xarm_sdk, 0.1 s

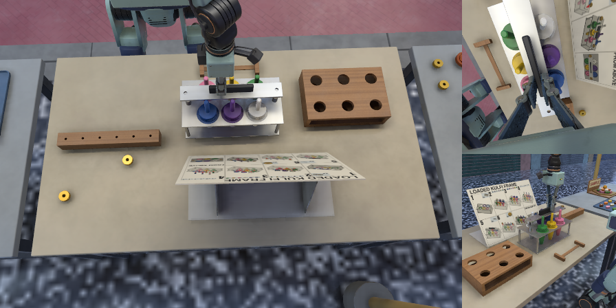R 395 208 186, 0 0 -100, 100 0 0, 11. Base. Camera 866 207 1022, -32 2 -95, 5 100 1
arm.set_servo_cartesian([395.3, 208.3, 186.2, -180.0, 0.2, 89.8])
arm.set_gripper_position(69)
base.move(0.0, 0.0, 0.0)

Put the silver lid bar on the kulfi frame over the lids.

arm.set_servo_cartesian([394.3, 209.7, 184.6, -180.0, 0.1, 89.8])
arm.set_gripper_position(41)
base.move(0.0, 0.1, 0.0)
